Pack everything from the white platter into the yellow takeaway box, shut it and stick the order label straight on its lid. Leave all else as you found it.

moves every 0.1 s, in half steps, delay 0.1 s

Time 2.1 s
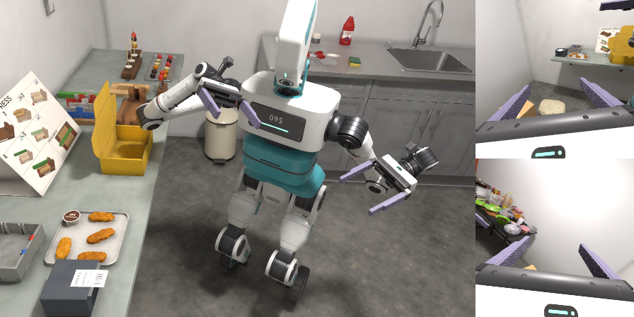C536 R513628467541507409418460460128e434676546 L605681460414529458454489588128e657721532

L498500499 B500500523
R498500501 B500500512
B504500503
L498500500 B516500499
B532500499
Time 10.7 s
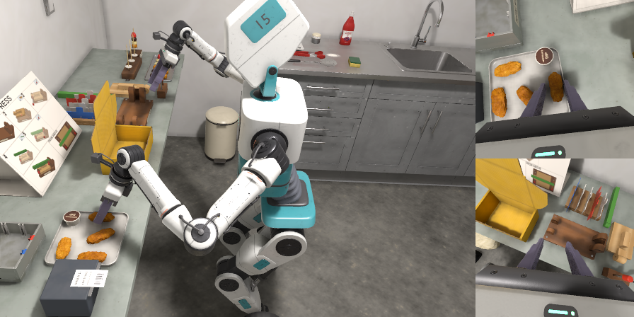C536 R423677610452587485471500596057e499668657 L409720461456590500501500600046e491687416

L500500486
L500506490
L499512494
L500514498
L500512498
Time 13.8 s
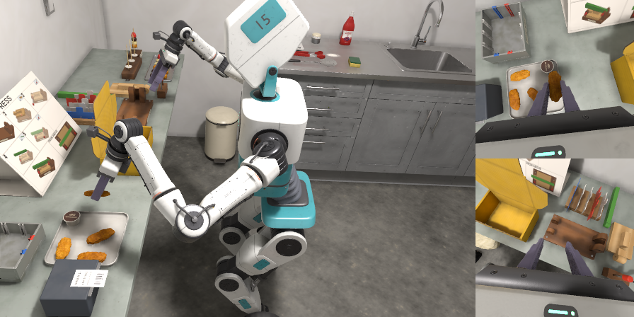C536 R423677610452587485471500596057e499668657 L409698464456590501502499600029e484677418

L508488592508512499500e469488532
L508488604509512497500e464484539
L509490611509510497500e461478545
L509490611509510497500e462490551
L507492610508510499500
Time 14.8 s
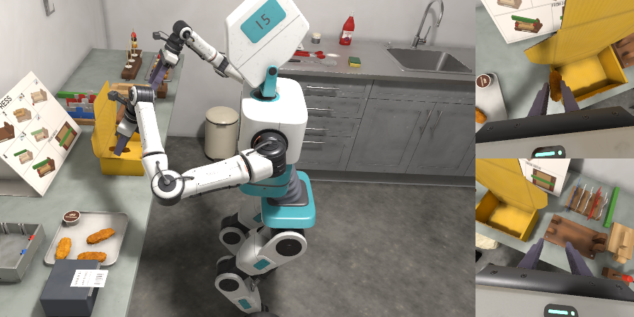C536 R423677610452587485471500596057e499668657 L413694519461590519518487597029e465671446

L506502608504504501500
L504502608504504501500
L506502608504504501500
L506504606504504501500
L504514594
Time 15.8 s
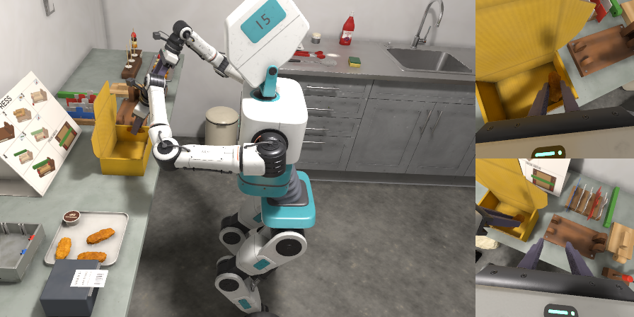C536 R423677610452587485471500596057e499668657 L415706565463589525523483596029e462671481

L502550500e507536493
L500542500500500500509
L498534498
L500526498
L500514500
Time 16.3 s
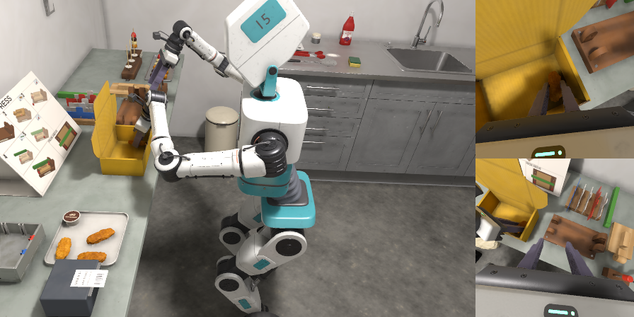C536 R423677610452587485471500596057e499668657 L415720565463589525523483596029e463679480

hold
L500500500
hold
hold
hold
L500490500
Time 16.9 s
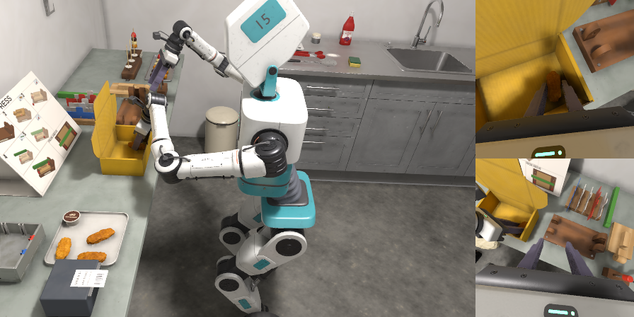C536 R423677610452587485471500596057e499668657 L415722565463589525523483596038e463680480

L500476500
L502454500
L502434500
L502414500
L504406499
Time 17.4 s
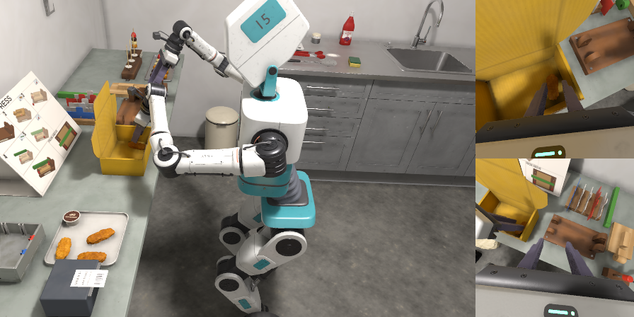C536 R423677610452587485471500596057e499668657 L415710565463589525523483596038e462675480

L504414484500498500500
L503430466500496500503
L498458437498494500500
L495482414498490500505
L493498400498488500500
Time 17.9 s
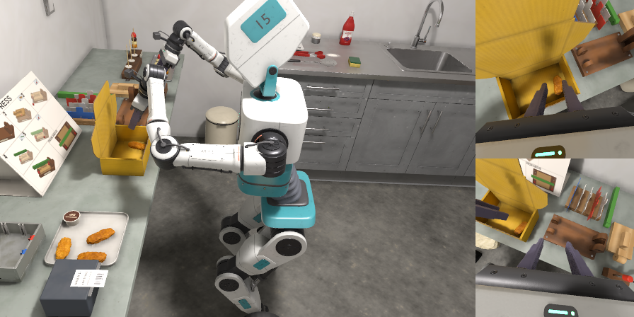C536 R423677610452587485471500596057e499668657 L416692555461589523520484597038e461665477

L494502396496488499503
L492502396496488497500e508496420
L492504396496488497503e512492419
L494504394496488499500
L494502396496486499500
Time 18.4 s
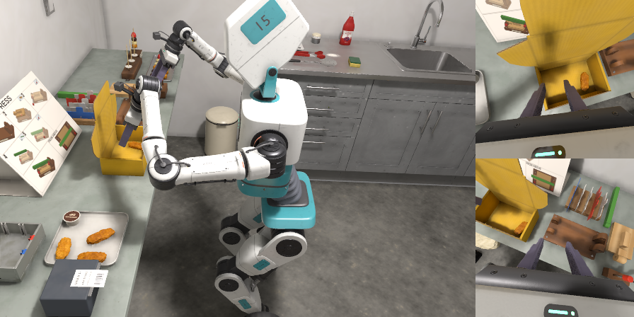C536 R423677610452587485471500596057e498668657 L414692527460590517509486599047e462666455

L496502396496486499500e528488423
L496502394496484499504e532482424
L498502392496480499500
L500506393494478497500
L502502393494476497500
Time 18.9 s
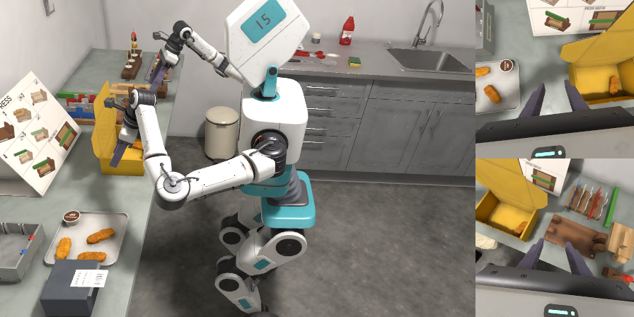C536 R423677610452587485471500596057e499668657 L413693495458591506491489599051e472665431

L504500393494474499500e539486443
R500500500 L508500392492472499500e541476446
L510502392492468499500e540482453
L512502393492466499500
L512506395492466499500
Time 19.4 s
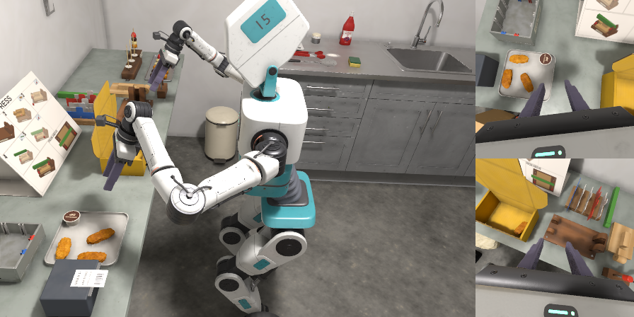C536 R423677610452587485471500596057e499668657 L415693468459591491467495594051e481662419

L513524403492470499500
L511544415492474499500
L507558440494484499500
L503562464
L501548482500498500500
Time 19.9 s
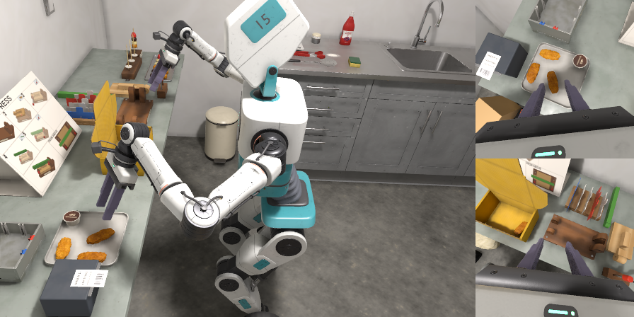C536 R423677610452587485471500596057e499668657 L418703446463590477447500585051e491664410

L501530492
L500514498
hold
hold
hold
L498506500500498500500
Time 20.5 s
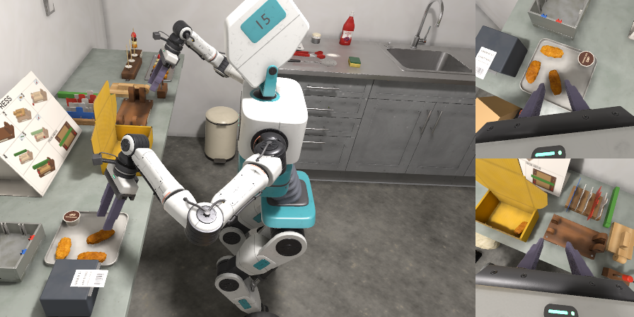C536 R423677610452587485471500596057e499668657 L418709445463590477446500584051e494667409

L494516497500494500497
L489530494500490500500
L487540492500490502500
L489544492
L491540493500498500500
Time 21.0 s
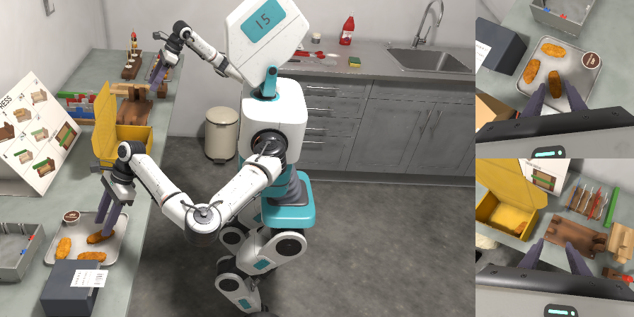C536 R423677610452587485471500596057e499668657 L415716443465590474441500581048e492669410

L495534495
L496524497
L498512498
hold
L500502500500500500481
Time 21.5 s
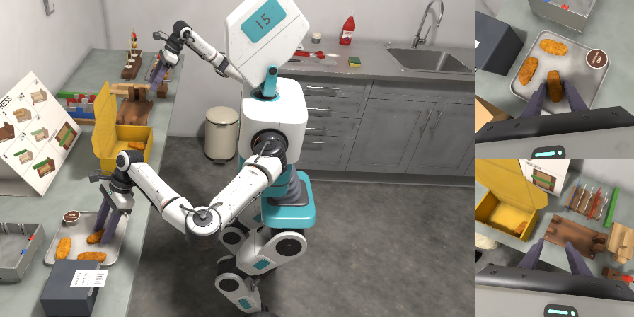C536 R423677610452587485471500596057e499668657 L414723443465590474440500580048e493672410

L500502500
hold
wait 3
L500498500
L500490500
L500474500
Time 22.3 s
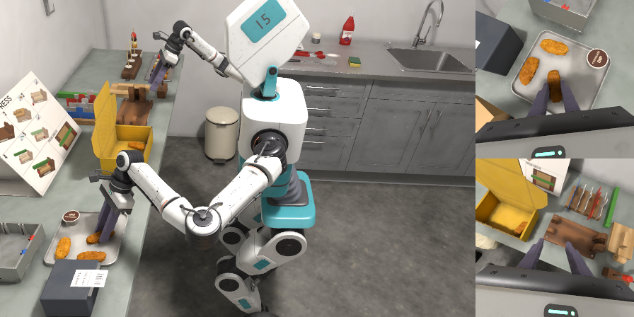C536 R423677610452587485471500596057e499668657 L414723442465590474441500580030e493672410

L500456502
L499442504
L499430508
L498428510
L500436510
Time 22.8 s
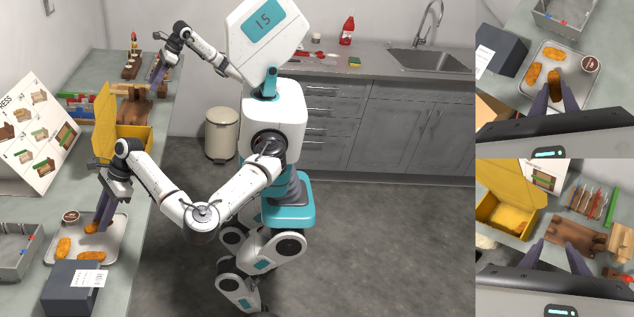C536 R423677610452587485471500596057e499668657 L414710443465590474441500580029e491668411

L501452506e491476505
L499470504
L498484502
hold
hold
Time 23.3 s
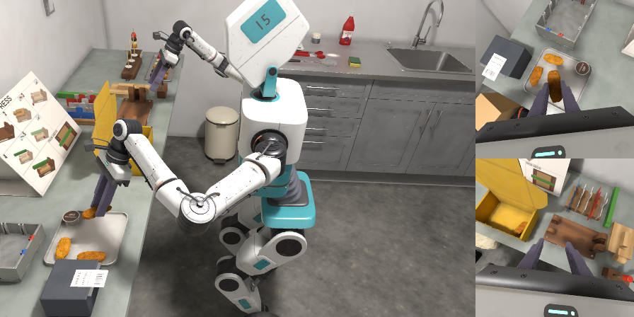C536 R423677610452587485471500596057e499668657 L414698445465590474441500580029e488663413

hold
L500500512500504500500
L500498528500508500500
L498494552502516500500
L494490576504524501500
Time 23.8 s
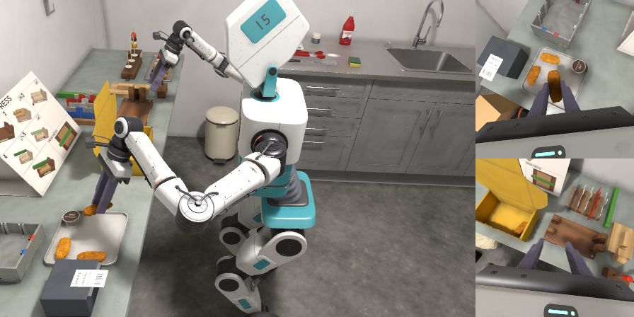C536 R423677610452587485471500596057e499668657 L414698449464590476444500583029e487663413

L493488596504530501500
L493488608504532501500
L495488614504532501500
L497490615504532501500
L499492613504530501500
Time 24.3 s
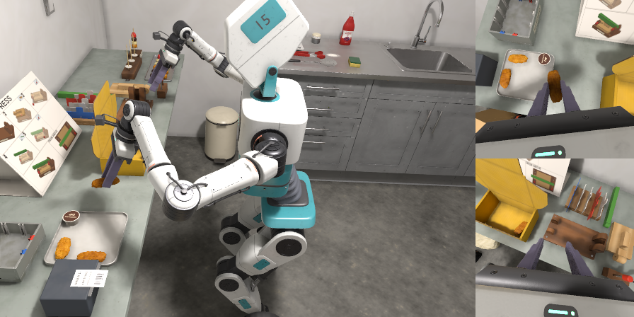C536 R423677610452587485471500596057e499668657 L412695480458591492473496596029e475662426

L499494613504528501500
L501496613504526501500
L501498611504524501500
L503500612502520500500
L505502612502518500500
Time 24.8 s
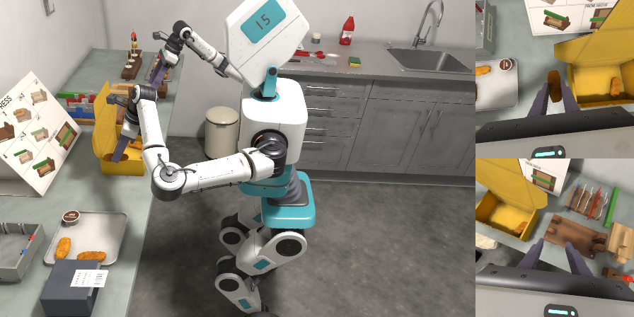C536 R423677610452587485471500596057e499668657 L413694511458591504496494600029e466661444

L507502612504518501500
L507504610504516501500
L505504610502516500500
L505506610502516500500
L507514600504514503500
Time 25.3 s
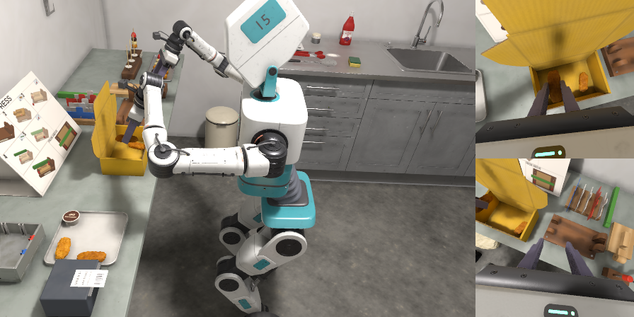C536 R423677610452587485471500596057e499668657 L414695538459591511510493599029e461660461

L505528584504512503500
L504556551
L502578525
L501578508502502500500
L500566502
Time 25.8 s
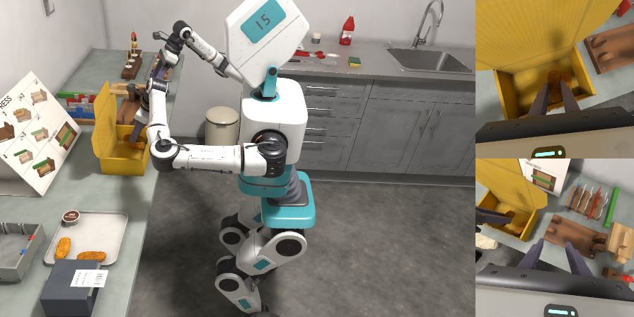C536 R423677610452587485471500596057e499668657 L415709554460590515516491598029e460664474

L500552498
L500544498500500500507
L500534500
L500526500
L500514498
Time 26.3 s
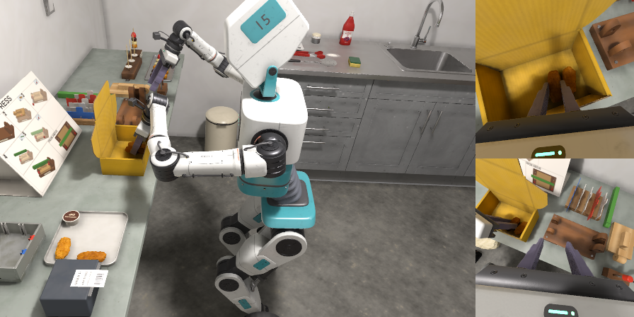C536 R423677610452587485471500596057e499668657 L415722554460590515517491598029e461673472

hold
hold
L500502502
hold
hold
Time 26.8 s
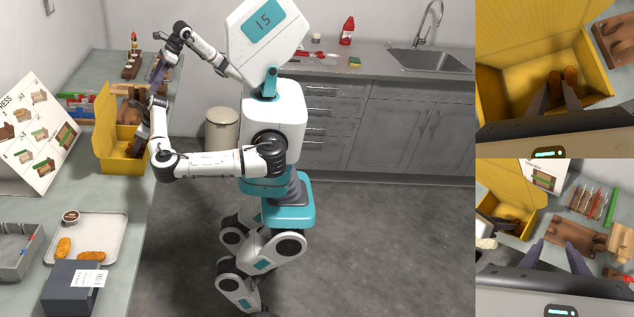C536 R423677610452587485471500596057e499668657 L415722554460590516517491598036e461673472

hold
L500490500
L500474500
L500450500
L502430500
L504412501
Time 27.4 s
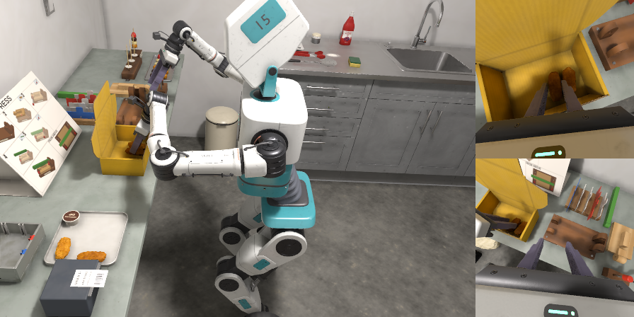C536 R423677610452587485471500596057e499668657 L415716554460590516517491598036e461670472

L505402497500498500500
L503412478498492500500
L500434458498486500503
L495464428498478500500
L493488404498470500505
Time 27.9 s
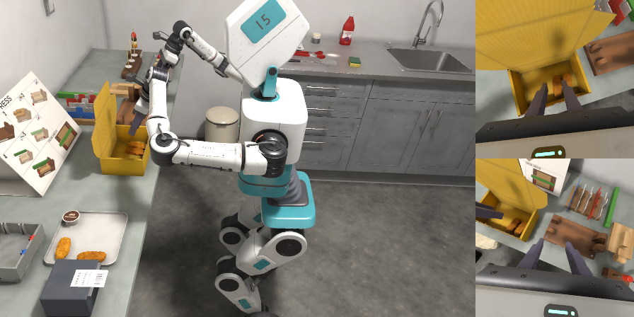C536 R423677610452587485471500596057e499668657 L416694550459590513512491599036e460658472

L492498392498466500500e507484428
L493502388498464500500e511478429
L493502390496462499500e517470430
L492504392496462497504e520470436
L489500397496464497500e521468444
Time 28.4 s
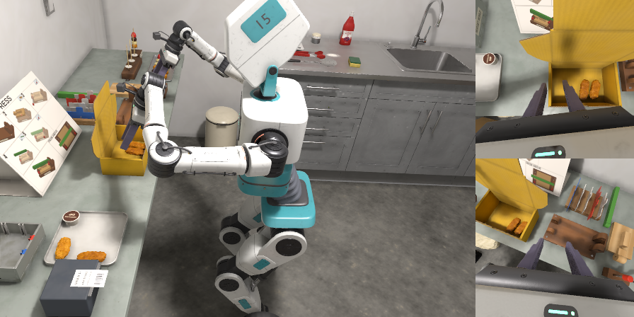C536 R423678610452587485471500596057e499668657 L414693521457590498480493598041e463653453

L489502403496464497500e519478452
L486502409496462499500e515484466
L485502415496462499500e517478470
L484502419498464500500e514482476
L482500420498464500500e513482480
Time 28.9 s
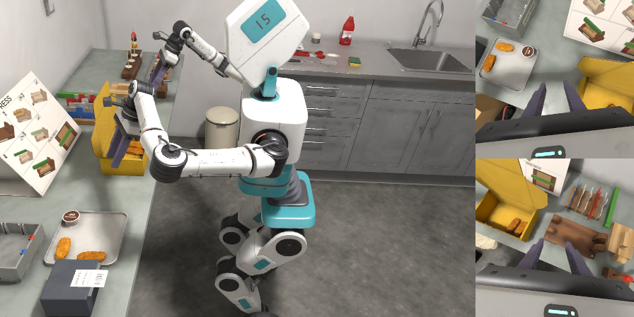C536 R423677610452587485471500596057e499668657 L411693495462590481448496585045e468647441

L481500424496462499500e509478491
L480500430496462499500e507486495
L480500432496464499500
L480502432496464499500e502490500
L479500436498464500500e501482506
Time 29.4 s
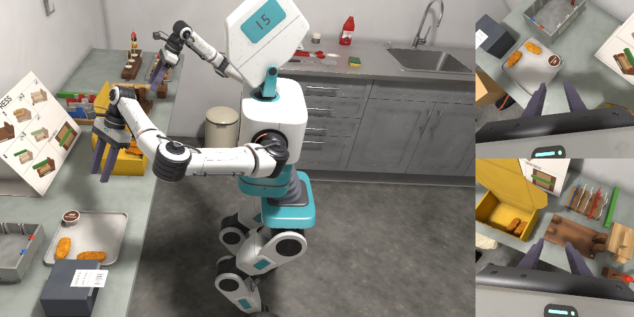C536 R423677610452587485471500596057e499668657 L406693475472590467421498562045e470643438

L479498438498464502500e498486510
L479500440496464501500e494500513
L479500440496464499500
L479500438496462499500
L479500440496464501500
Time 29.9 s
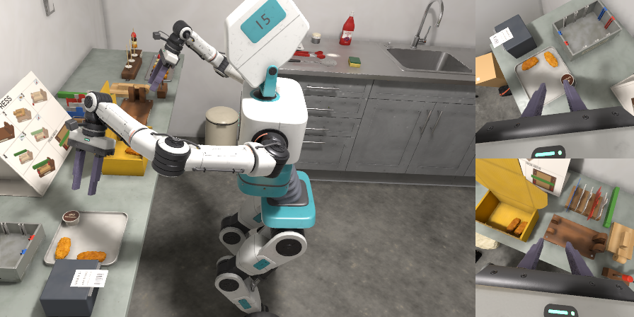C536 R423677610452587485471500596057e499668657 L400693457486589457405500531045e469641441

L479502440498464502500
L479506440498464500500
L479518440496466499500
L479534440496468501500
L485550451498478502500
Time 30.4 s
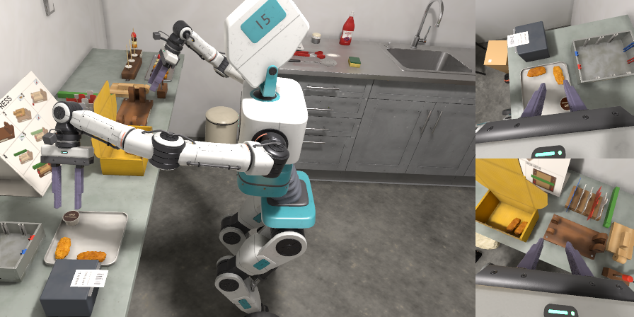C536 R423677610452587485471500596057e499668657 L395695441502588453400501497045e465644452

L489562464498490502500
L493556479498496502500
L496538489
L499518496
hold
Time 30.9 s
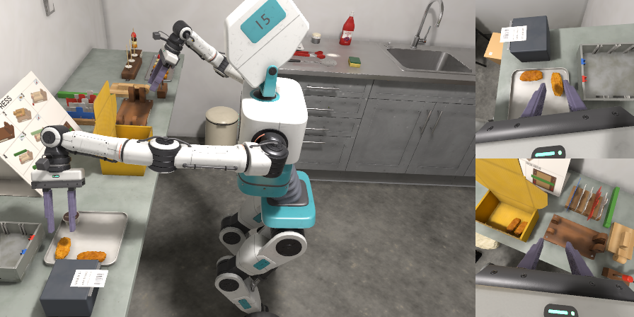C536 R423677610452587485471500596057e499668657 L392708432507588452401500485045e462652457

hold
hold
L498508498
L499518496
L499530492500498500500
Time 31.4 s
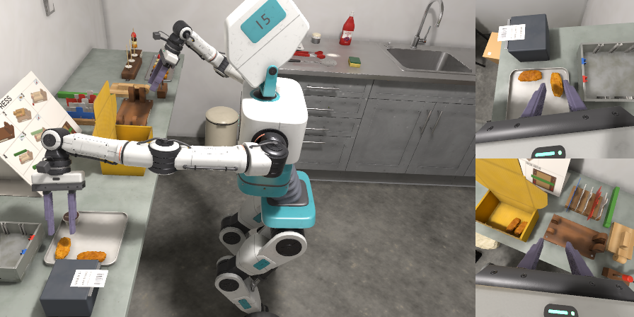C536 R423677610452587485471500596057e499668657 L392710432507588452401500485045e462653456

L502538490
L502544490500498500500
L500542490500498500500
L499532494
L499522496
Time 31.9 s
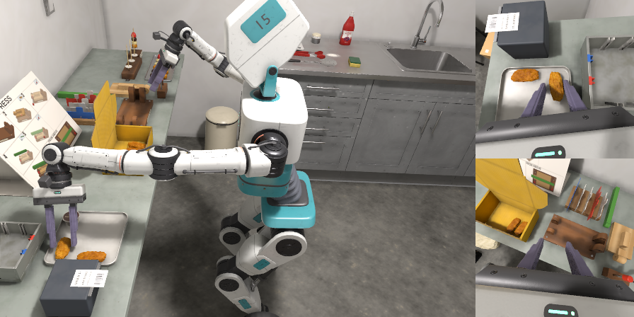C536 R423677610452587485471500596057e499668657 L392721429508588452401500483045e462658456

L500512498
L500504498
hold
L500502498500498500485
hold
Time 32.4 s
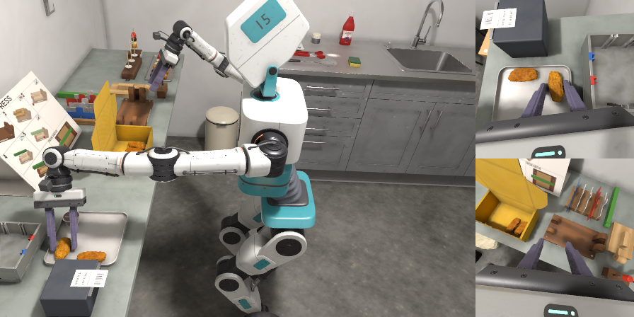C536 R423677610452587485471500596057e499668657 L392722429508588452401500483045e462660456

hold
hold
L498500500
L498494500
L500484502
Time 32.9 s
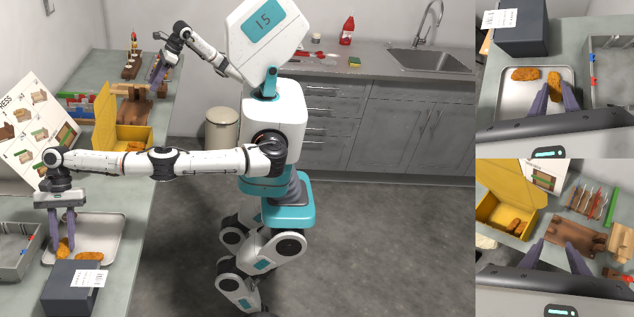C536 R423677610452587485471500596057e499668657 L392722429508588452402500483031e462660457

L500466502
L500450502
L501434506
L502426510
L502432510
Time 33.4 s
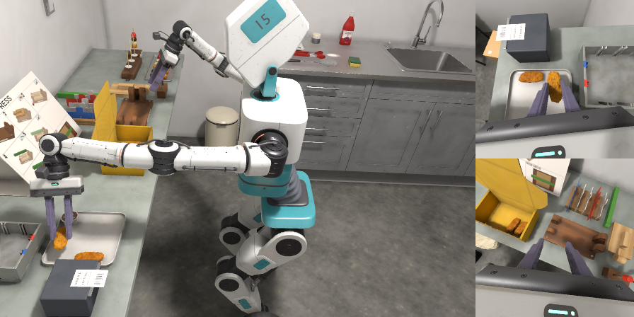C536 R423677610452587485471500596057e499668657 L392710430508588452401499483031e462655457

L501444508
L501462504
L502476502
L500490500
hold
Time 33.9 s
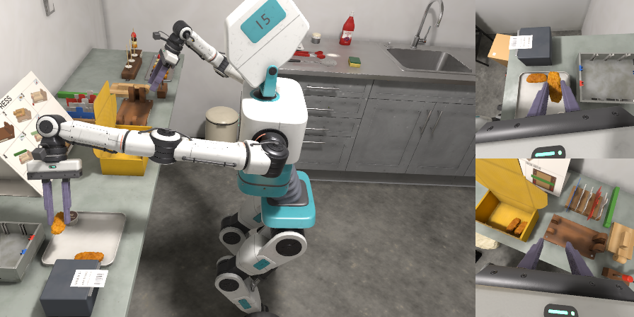C536 R423677610452587485471500596057e499668657 L393698431508588453401500483031e462649462

L500500500
hold
hold
hold
L501500508500504500500
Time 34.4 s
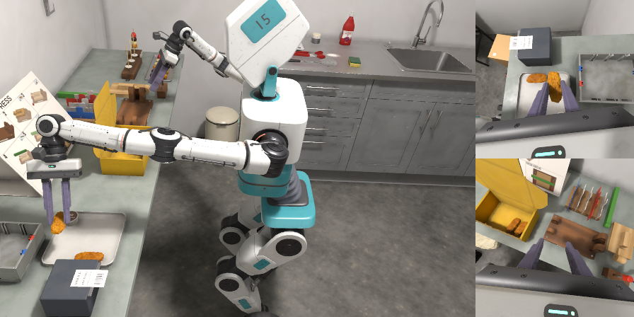C536 R423677610452587485471500596057e499668657 L393698431508588452401500483031e462649463

L503500517500510498500
L512498530500518498500
L515496545502524500500
L520494556502530500500
L523494564502536498500
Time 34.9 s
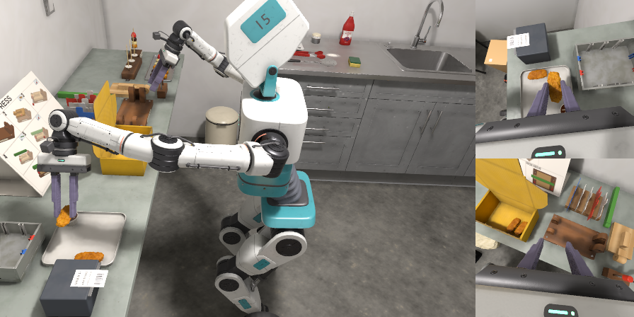C536 R423677610452587485471500596057e499668657 L395698439501588452400500498031e465646450

L524494570502538498500
L522494570502538498500
L522494570503538496500
L522496570503538496500
L522496570502536498500
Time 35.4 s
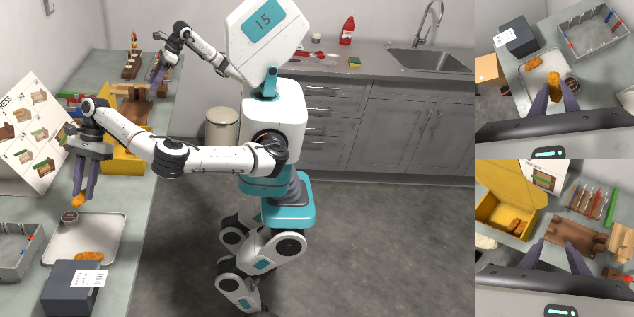C536 R423677610452587485471500596057e499668657 L401696458485588455406501534031e469643441

L522494568502536498500
L522494570502538498500
L521496572502538498500
L521496572502536498500e498488510
L521496574502536498500
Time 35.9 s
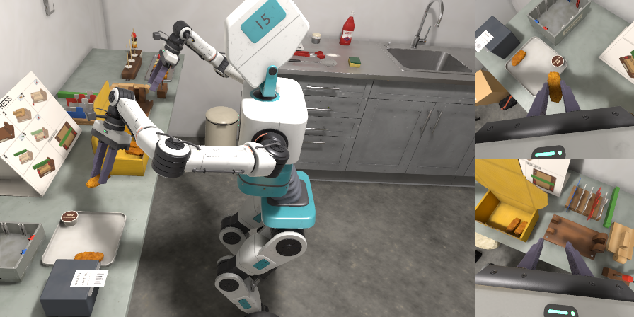C536 R423677610452587485471500596057e499668657 L407694477471589464423501564031e470642440

L518498578500538498500
L516498579500538498500
L516500581502538498500
L516500583502538498500
L513500585502536498500
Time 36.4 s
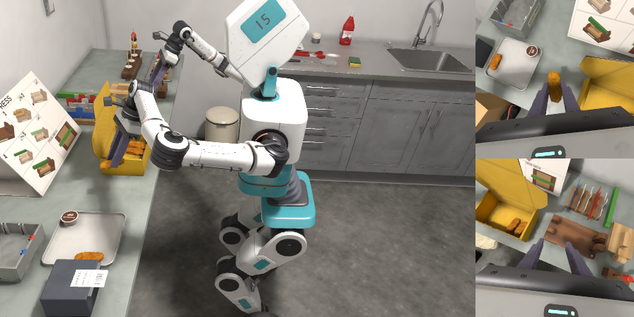C536 R423677610452587485471500596057e499668657 L412694499462589477451501587031e468640445

L511502589502536498500
L508504592502538498500
L508506594502538498500
L505506596502538498500
L505508596502536498500
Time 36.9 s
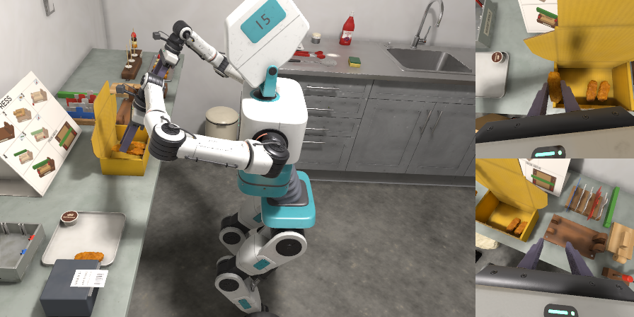C536 R423677610452587485471500596057e499668657 L414695523458590493484501599031e465640455

L505516588502534500500
L505530576502530500500
L503558549502520500500
L501580522e493534507
L501578506
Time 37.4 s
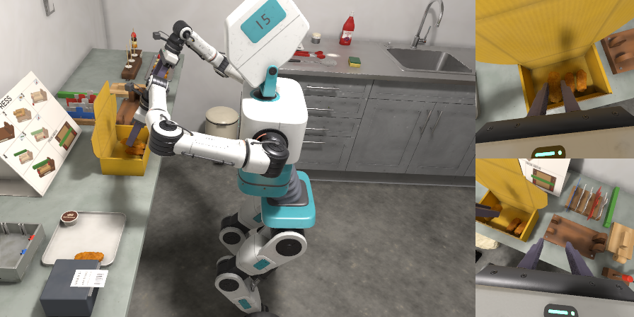C536 R423677610452587485471500596057e499668657 L415705543458591504510500600031e462645467

L500562502
L500550500500502500500
L500544500500502500507
L500534500
L500526498
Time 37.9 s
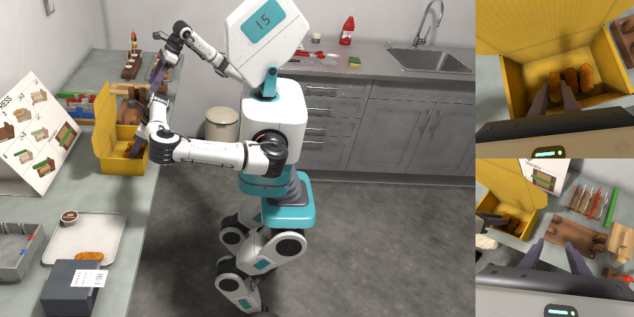C536 R423677610452587485471500596057e499668657 L415720543458591505510500599031e461653467

L500514498
L500504500
hold
hold
hold
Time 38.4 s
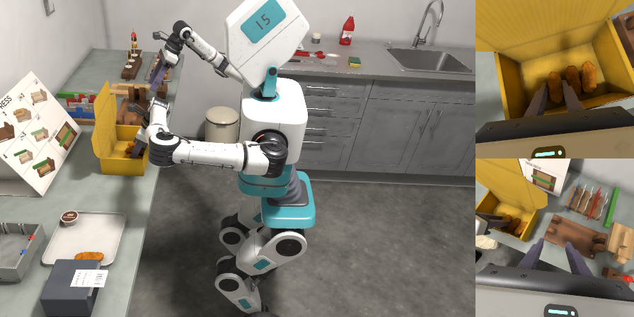C536 R423677610452587485471500596057e499668657 L415723543458591505510500599038e461655467

hold
L500490500
L500476500
L500452500
L502432500
L504414501
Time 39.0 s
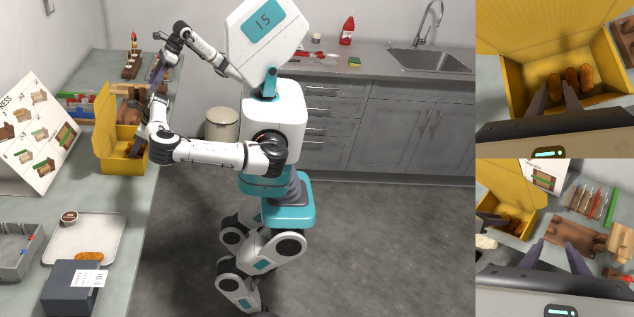C536 R423677610452587485471500596057e499668657 L415717543458591505510500599038e461652467

L505406497
L503414482
L500432462500498500503
L494460434500496500500
L491484414500496500504
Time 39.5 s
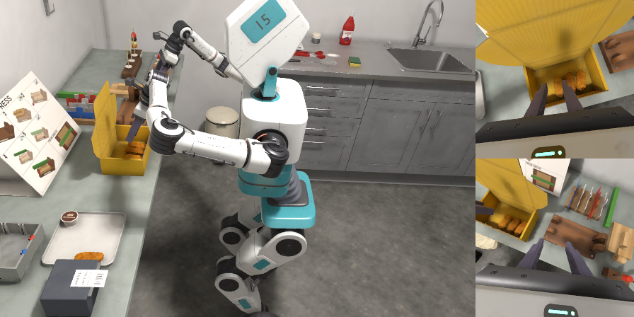C536 R423677610452587485471500596057e499668657 L416695539458591505510499600038e463641463

L489496399500496500500
L490500395500496500500
L492502396498496500500e531504416
L492502396498494500503
L494502396
